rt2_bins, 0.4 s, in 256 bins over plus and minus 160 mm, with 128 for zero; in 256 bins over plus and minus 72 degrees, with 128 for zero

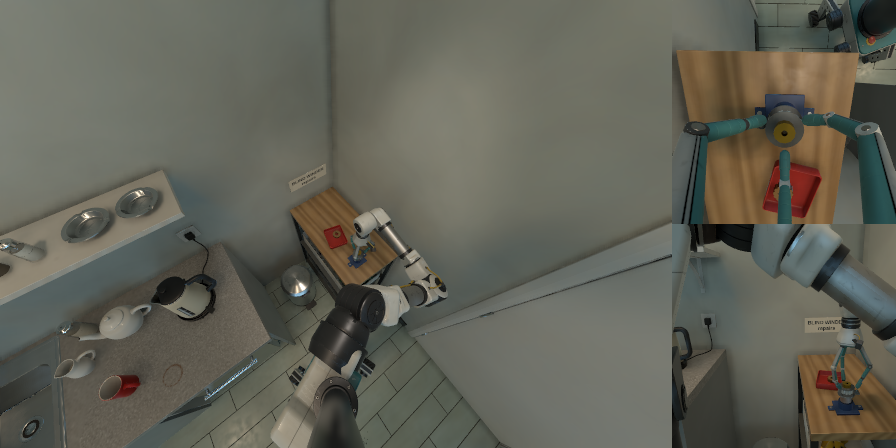R 171 -553 104, 0 -1 -100, 77 63 0, 55, tips 0 -34 199, 30 18 199, -29 18 199. Base. Camera 5 -70 1198, 28 -44 -85, -85 -53 0

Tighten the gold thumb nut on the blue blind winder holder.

0 128 128 148 125 126 129 174 128 128 128 128 128 128 128 128 128 128 128 128
